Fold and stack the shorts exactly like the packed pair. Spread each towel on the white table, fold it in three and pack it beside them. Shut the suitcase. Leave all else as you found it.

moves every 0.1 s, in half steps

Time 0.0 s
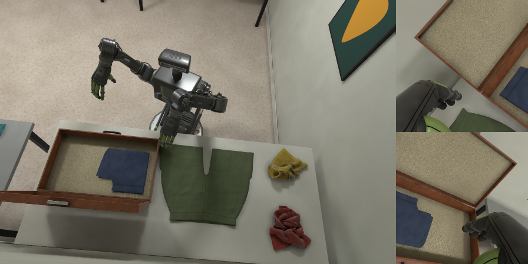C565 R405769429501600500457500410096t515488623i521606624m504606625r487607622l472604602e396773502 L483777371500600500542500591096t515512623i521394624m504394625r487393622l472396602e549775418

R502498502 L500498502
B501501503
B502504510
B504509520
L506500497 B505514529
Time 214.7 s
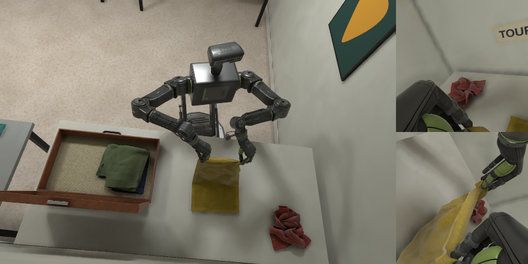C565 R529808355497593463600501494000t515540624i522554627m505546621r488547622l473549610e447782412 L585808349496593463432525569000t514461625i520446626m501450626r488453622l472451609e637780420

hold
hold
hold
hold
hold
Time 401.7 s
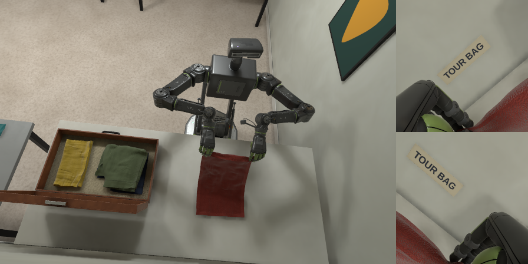C565 R538810362496591459497459409000t511537624i522550626m503551627r487547622l473549609e473793434 L598810357496591459517541589000t517462625i522447627m504448626r487453622l473451609e677790419

hold
hold
hold
hold
hold
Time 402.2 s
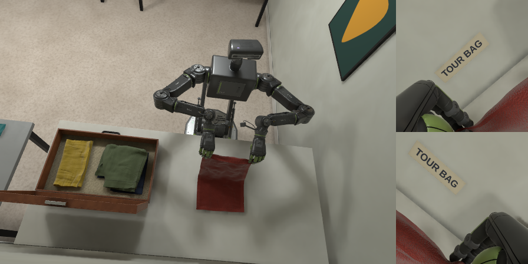C565 R538813359496592460497460408000t511537624i522550626m503551627r487547622l473549609e473793435 L598813353497592460517540590000t517462625i522447627m504448626r487453622l473451609e677790419

hold
hold
hold
hold
hold
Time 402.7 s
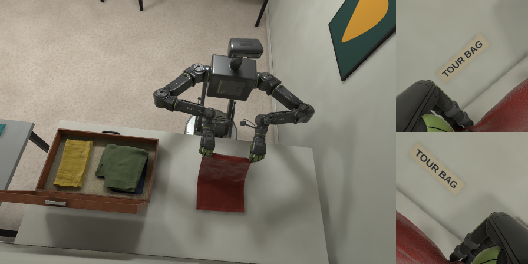C565 R538812360496592460497460409000t511537624i522550626m503551627r487547622l473549609e473793435 L598812354496591460517540590000t517462625i522447627m504448626r487453622l473451609e677790420

hold
hold
hold
hold
hold
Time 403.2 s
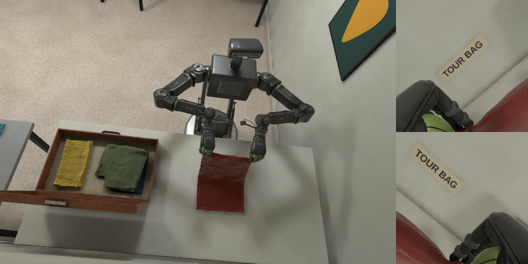C565 R538812360496591460497460409000t511537624i522550626m503551627r487547622l473549609e473793435 L598812354496591460517540590000t517462625i522447627m504448626r487453622l473451609e677790420

hold
hold
hold
hold
R501506510 L501506510
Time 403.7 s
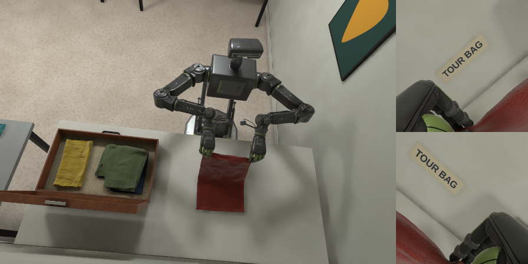C565 R538812360496591460497460409000t511537624i522550626m503551627r487547622l473549609e473793435 L598812354496591460517540590000t517462625i522447627m504448626r487453622l473451609e677790420

R500516516502500500500 L500516516502500500500
R501522520504500499500 L501522520504500499500
R501522522504500499500 L501522524504500499500
R501524524504500499500 L501526526504500499500
R500528526506500499500 L501528526506500499500
